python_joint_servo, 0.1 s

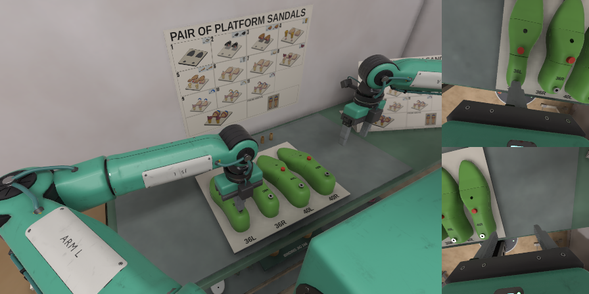R joints 95 72 -86 128 -83 96 -124, 435 -330 168, 0 0 -100, 0 -100 0, 80. L joints 95 35 -95 128 -89 86 -87, 414 93 111, 0 0 -100, 0 -100 0, 0. Torso joints 584. Base. Camera 84 257 614, 73 -28 -62, -42 -90 -8
right.servo_j([1.665, 1.261, -1.507, 2.239, -1.456, 1.668, -2.159])
right.gripper.move(0.080)
left.servo_j([1.649, 0.608, -1.663, 2.232, -1.549, 1.498, -1.523])
left.gripper.move(0.000)
torso.move(0.584)
base.move(0.000, 0.000, 0.000)

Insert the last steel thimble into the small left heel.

right.servo_j([1.665, 1.262, -1.507, 2.243, -1.456, 1.667, -2.157])
left.servo_j([1.702, 0.643, -1.610, 2.239, -1.465, 1.541, -1.552])
